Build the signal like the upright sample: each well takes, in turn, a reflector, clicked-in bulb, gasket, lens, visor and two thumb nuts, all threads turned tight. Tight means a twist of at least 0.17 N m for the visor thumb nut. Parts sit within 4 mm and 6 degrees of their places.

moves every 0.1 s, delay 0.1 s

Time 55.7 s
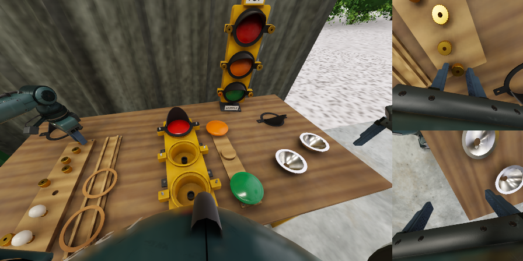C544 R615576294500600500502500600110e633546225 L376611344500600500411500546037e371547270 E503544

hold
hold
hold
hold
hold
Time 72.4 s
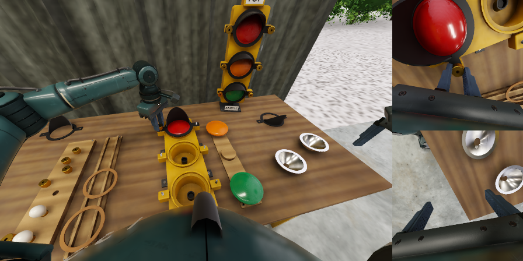C544 R615577294500600500502500600110e633546225 L462597350500600500452500412023e402546304 E503544

L500500500500556500500
L500500500500557499500
L500500499500556499500e498497499
L499500499500556499500
L499500499500556499500
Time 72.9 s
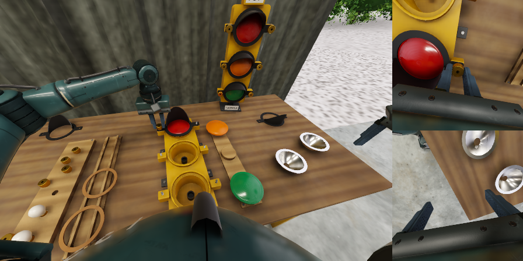C544 R615576294500600500502500600110e633545225 L462596350499600500400499496023e403544304 E503544

L499500499500556499500
L499500499500557500500
L499500499499555500500e500497500
L498500500499555500500
L498500500500556500500
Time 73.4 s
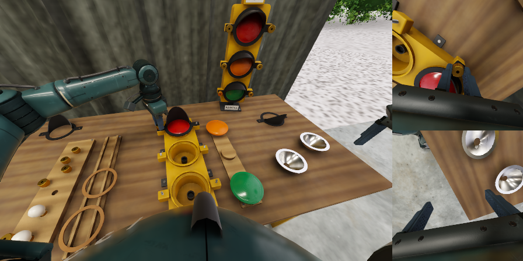C544 R615576294500600500502500600110e633545225 L462596350500600500446500584023e402544304 E503544

L498500500500556500500
L498500500499556500500e500498500
L498499500499556500500
L498499500500556500500
L498499501500556500500e498498499
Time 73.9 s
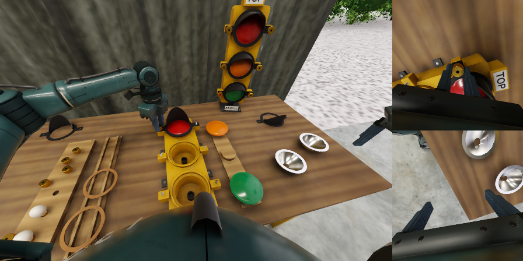C544 R615577294500600500502500600110e633546225 L462597350500600500547500588023e402545304 E503544

L498499501500556499500
L498499501500555499500
L499499501500555500500e500498500
L499499501500556500500
L499499501500556499500
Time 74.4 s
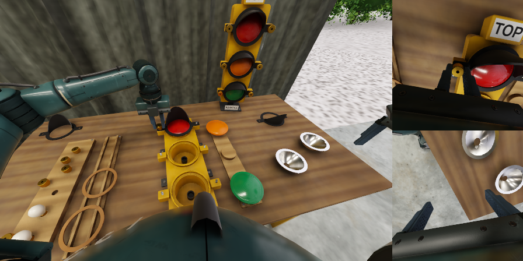C544 R615576294500600500502500600110e633545225 L462596350499600500600501505023e402544304 E503544

L499499501500552499500
L499499501500533499500e498497499
L500499501500512499500
hold
hold
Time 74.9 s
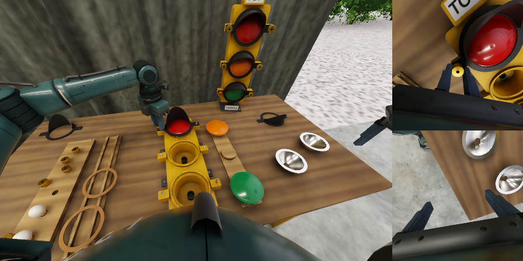C544 R615576294500600500502500600110e633546225 L462596350499600500578500438023e402543304 E503544

L500499501500499500510
L500499501500495500507
L500499501500476500500
L500500500500455500500
L500500500500445500500
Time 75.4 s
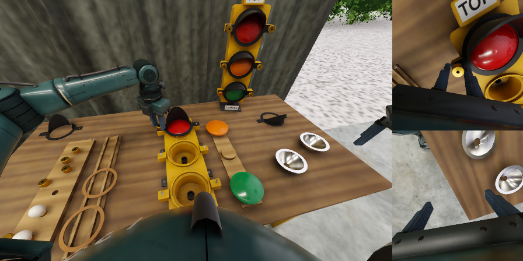C544 R615576294500600500502500600110e633545225 L462596350499600500591501459030e403543304 E503544

L500500500500445500500e498498499
L500501500500444500500
L500500500500444501500
L500500500500444501500
L500500500500444500500
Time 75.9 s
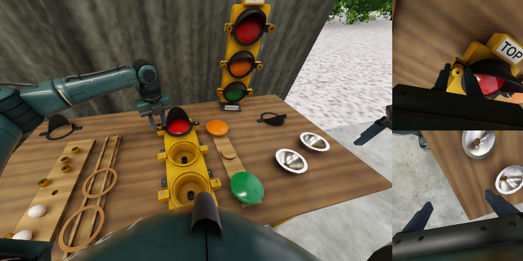C544 R615576294500600500502500600110e633545225 L462596350499600500582501557030e402543304 E503544

L500500500500444500500e500500500
L500500500500445501500
L500500500500444501500
L500501499500444500500e498500499
L500500500500444500500
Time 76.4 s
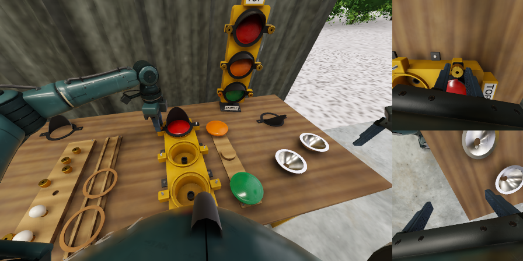C544 R615576294500600500502500600110e633546225 L462596350499600500491500600030e403545304 E503544

L500499500500444500500
L500500500500445500500
L500501500500444500500e500499500
L500500500500444500500
L500499500500444500500
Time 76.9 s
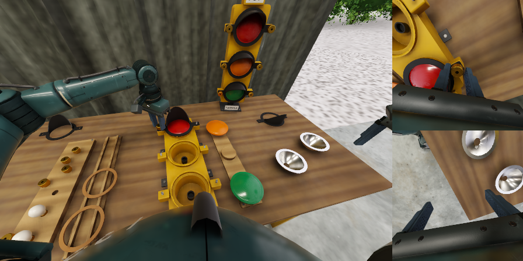C544 R615576294500600500502500600110e633546225 L462596350500600500409500542030e402545304 E503544

L500500500499444500500
L500500500499444500500e500500500
L500500500500444501500
L500500500500443501500
L500500500500444500500e500501500
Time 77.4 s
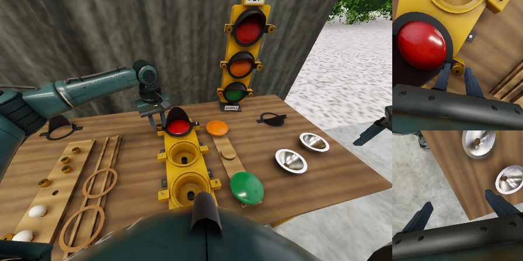C544 R615576294500600500502500600110e633546225 L462596350499600500418499443030e402545304 E503544

L500500500500448500500
L500500500500468500500
L500501500500488500500
L500500500
L500500500500500500470
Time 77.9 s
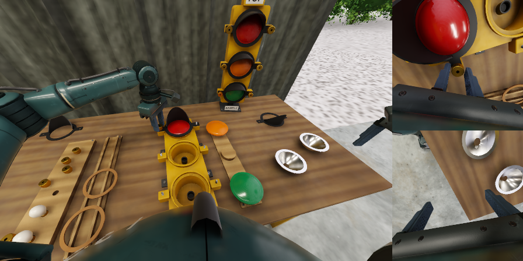C544 R615577294500600500502500600110e633546225 L462597350500600500466500406030e402546304 E503544

hold
hold
hold
L500500500500504500500
L500500500500523500500
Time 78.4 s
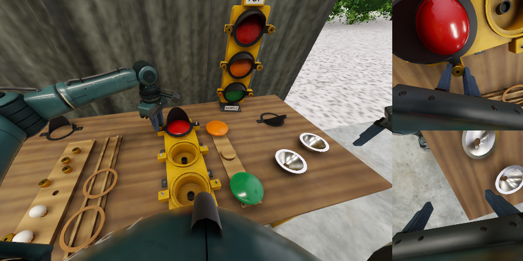C544 R615577294500600500502500600110e633546225 L462597350500600500465500406023e402546304 E503544

L500500500500543500500e501496501
L500500500500552500500
L500500500500553499500
L500500500500554499500
L500500500500554499500e500499500
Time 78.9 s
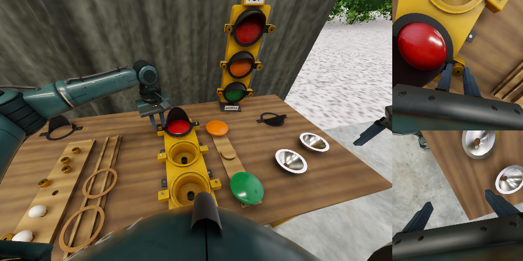C544 R615576294500600500502500600110e633546225 L462596350499600500408499462023e403545304 E503544

L499499499500555499500
L499499499500554499500
L499499499500554499500e498498499
L499499499500554499500
L499499500500554500500
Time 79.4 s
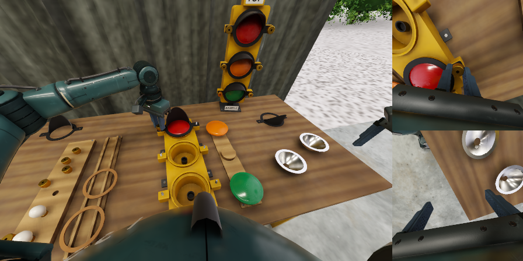C544 R615577294500600500502500600110e633546225 L462597350500600500419500558023e402545304 E503544

L499499500500555500500
L498499500500554500500e498497499
L498499500500554500500
L498499500500554500500
L498499500500554500500
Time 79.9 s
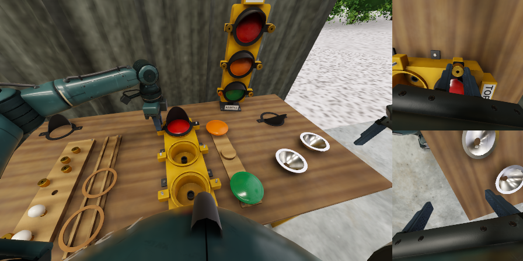C544 R615576294500600500502500600110e633545225 L462596350499600500506500600023e402544304 E503544

L498499500499554500500e500497500
L498499501499554500500
L498499501500554500500
L498499501500555499500
L499499500500556499500e498497499
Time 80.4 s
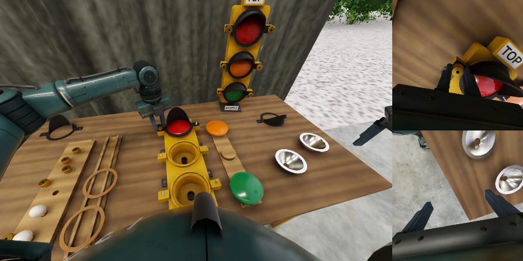C544 R615577294500600500502500600110e633546225 L462597350500600500587500549024e402545304 E503544

L500499499500553500500
L499499499500532500500
L499499500500512500500
hold
hold
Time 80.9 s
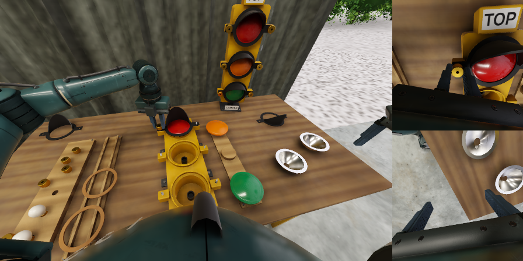C544 R615576294500600500502500600110e633546225 L462596350500600500600500492024e402544304 E503544

L499500500500501500510
L499500500500501500506
hold
L502500499500501500500
L501498500
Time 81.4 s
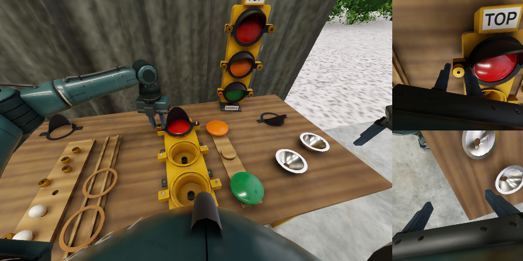C544 R615576294500600500502500600110e633546225 L462596350500600500600500491029e402544304 E503544

L500489500
L497480499500497500500
L483479496500485500500
L466484492500472500507
L456493490500464500500e469496477
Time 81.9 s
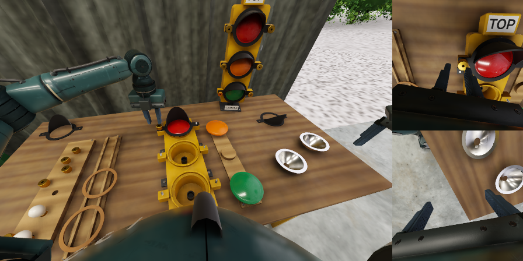C544 R615576294500600500502500600110e633546225 L457589349500600500600500506029e400541303 E503544

L454500490500461500500e468499474
L454504490500461500500e470500472
L454505490500461500500
L454506489499461500500
L454507489499461500500
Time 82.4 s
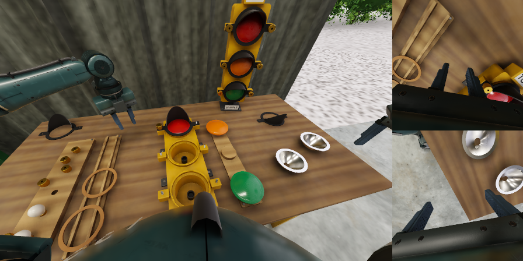C544 R615575294500600500502500600110e633545225 L432588344500600500571499570036e383540288 E503544

L453509490500460500500
L454509491500461500500
L454510490499461500500
L454511490499461500500e486499473
L454511490500461500500
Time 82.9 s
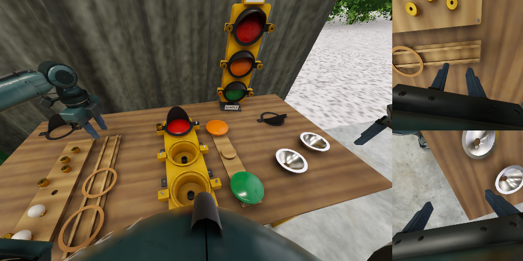C544 R615576294500600500502500600110e633545225 L406594339501600500504500600036e372543272 E503544

L454512490500461501500
L454515490499461500500
L457515491500463500500
L468514493500473500500
L479513495500482500500
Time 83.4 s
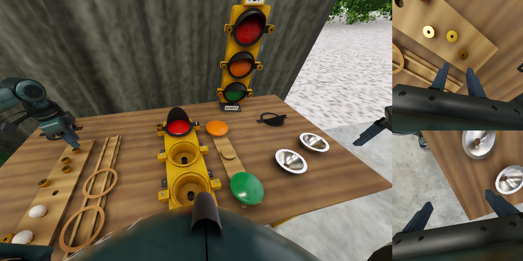C544 R615576294500600500502500600110e633546225 L382602333501600501438500579036e367544260 E503544

L490508498500491500500
hold
hold
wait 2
L500504499499500501500
L501509498
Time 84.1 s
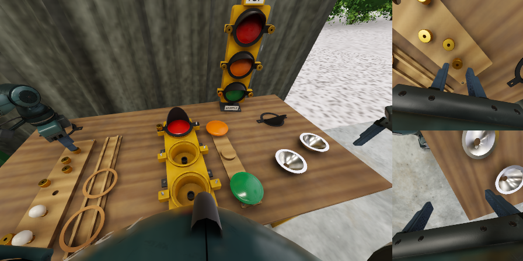C544 R615576294500600500502500600110e633546225 L378605333501600501430500571036e367544258 E503544

L501512499
L500512500
L500511500
L500509500
L500505501
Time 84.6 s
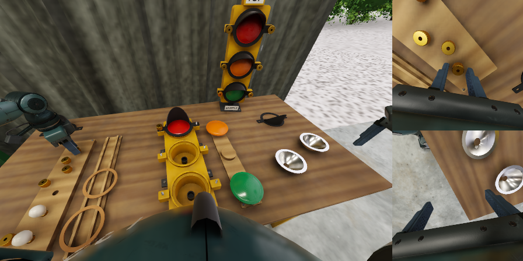C544 R615576294500600500502500600110e633546225 L378611332500600500430500571036e367545258 E503544

hold
hold
L500500499500500500463
hold
hold
hold
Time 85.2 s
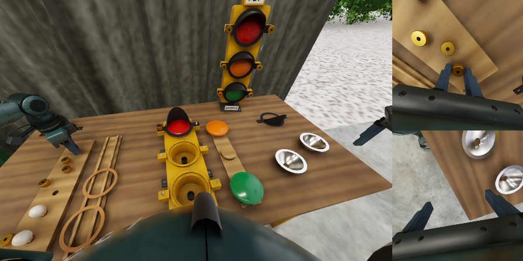C544 R615576294500600500502500600110e633546225 L378612332500600500430500571024e367545258 E503544

hold
hold
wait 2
L503490500500498500500
L509479499500495500500
L525473498500487500500
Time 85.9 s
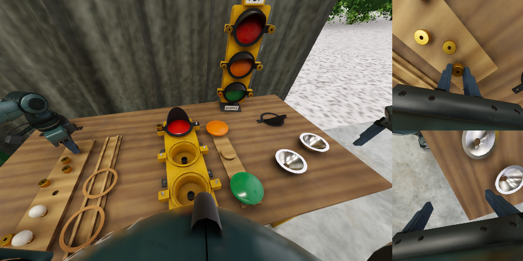C544 R615576294500600500502500600110e633546225 L379609332500600500428500570023e367545258 E503544

L540474497499479500500
L548478498499474501500
L552482499499472500500e505496518
L554486501500471500500e507497522
L553488502500470500500e509497526
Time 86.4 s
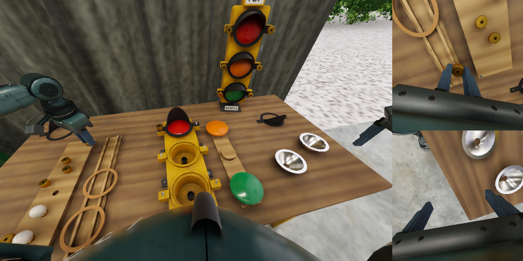C544 R615577294500600500502500600110e633546225 L403597331499600500406499534023e368544263 E503544

L553489503500470500500e513498530
L553489505500470500500e517497533
L554491507500469500500e521498536
L553492509500469499500e525497537
L553492511500469499500e528497537
